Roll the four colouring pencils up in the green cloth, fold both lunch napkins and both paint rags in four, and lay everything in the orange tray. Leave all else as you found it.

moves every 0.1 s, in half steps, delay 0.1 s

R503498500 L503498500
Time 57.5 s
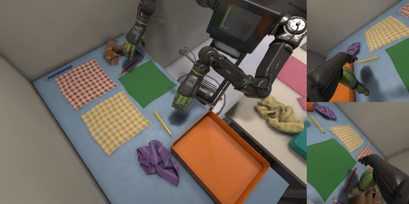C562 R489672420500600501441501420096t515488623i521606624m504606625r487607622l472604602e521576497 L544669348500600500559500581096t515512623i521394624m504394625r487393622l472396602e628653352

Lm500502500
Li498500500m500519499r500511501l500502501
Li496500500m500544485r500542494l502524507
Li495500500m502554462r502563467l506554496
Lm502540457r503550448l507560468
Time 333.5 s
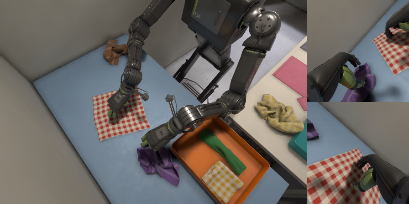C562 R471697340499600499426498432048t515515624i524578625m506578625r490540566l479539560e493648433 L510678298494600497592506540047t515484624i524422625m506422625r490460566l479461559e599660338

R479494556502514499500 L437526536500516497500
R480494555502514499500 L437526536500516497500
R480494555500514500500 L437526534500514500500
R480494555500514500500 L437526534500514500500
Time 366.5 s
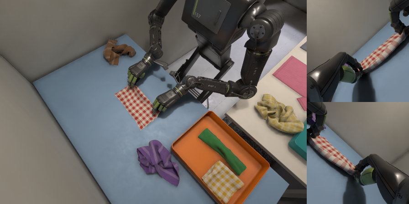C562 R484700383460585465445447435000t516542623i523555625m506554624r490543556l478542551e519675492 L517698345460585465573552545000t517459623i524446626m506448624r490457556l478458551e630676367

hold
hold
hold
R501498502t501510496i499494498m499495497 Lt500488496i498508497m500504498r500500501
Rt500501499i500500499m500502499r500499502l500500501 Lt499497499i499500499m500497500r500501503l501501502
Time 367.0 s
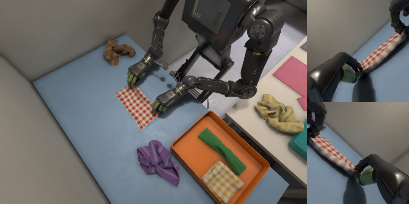C562 R484700383460585465445447435000t516542623i523555625m506554624r490543556l478542551e525677492 L517698345460585466573552545000t517459623i524446626m506448624r490457556l478458551e630676367

Rt499489501i501510501m500511501r500498506l500499503 Lt498511501i499490500m500487501r500501504l500501503
Rt499483502i501514501m500515502l501498505 Lt498517501i500485500m500484501r500502508l500501505
Rt499484502l500499504 Lt499517501i500486500m500487501r500501504l500501504
Rm500506500r500500502 Li500493500
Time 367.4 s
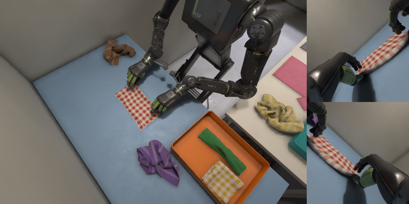C562 R485700383460585465445447435021t515530624i524566626m506566625r490541562l479540555e525677492 L517698345460585466573552545021t515470624i524435626m506434625r490459562l478460555e630676367

Rr500500502l500500502 Lt500503500r500500502l500500502
Rr500500502
Rr500500502l500500502 Ll500500502
Rr500500502 Lr500500502
hold
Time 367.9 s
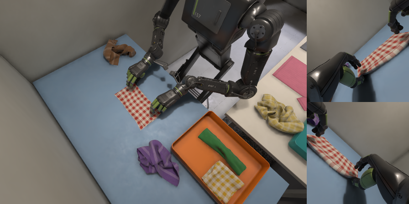C562 R484700383460585465445447435030t515524624i524569626m506569625r490541565l478540558e525677492 L517698345460585466573552545030t515476624i524431625m506431625r490459565l478460558e630676367

R500498503l501499501 L502498499l501501501
hold
L503498500
R501496502 L503496500
R500496503
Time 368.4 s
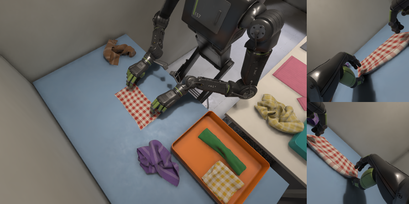C562 R484700383460585465445447435030t515524624i524569626m506569625r490541566l479539559e525677492 L517698344460585466573552545030t515476624i524431625m506431625r490460566l479461560e631676367

R500498503 L502498499
hold
R500498503
L503498500
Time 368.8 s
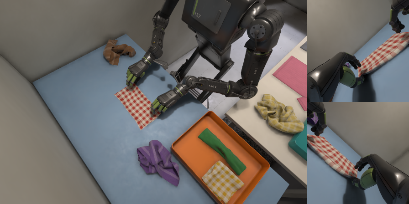C562 R484699384460585465445447435030t515524624i524569626m506569625r490541566l479539559e525677493 L517698344460585465573552545030t515476624i524431625m506431625r490460566l479461560e631676366

hold
R500498503 L502498499
L502498499
L502498499
